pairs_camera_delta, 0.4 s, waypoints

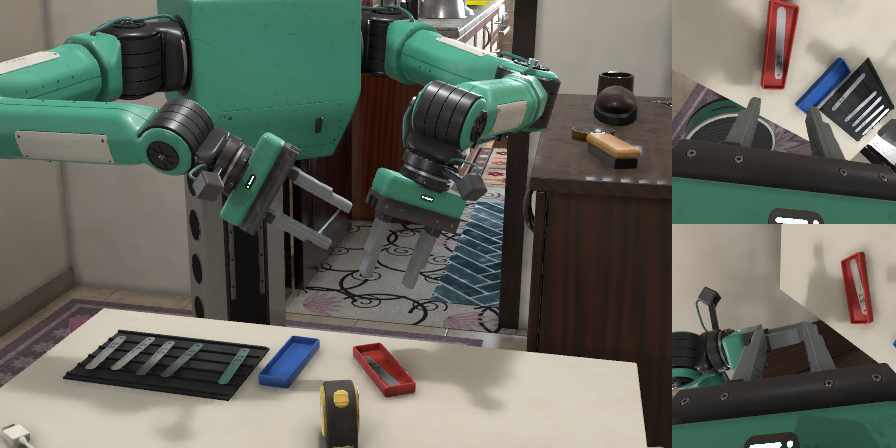R -5 -2 1071, 87 48 7, -49 86 17, 40. L 67 61 1127, -34 92 18, -89 -26 -37, 50. Camera 514, -1 -95 -30

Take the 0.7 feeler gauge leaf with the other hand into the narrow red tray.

done
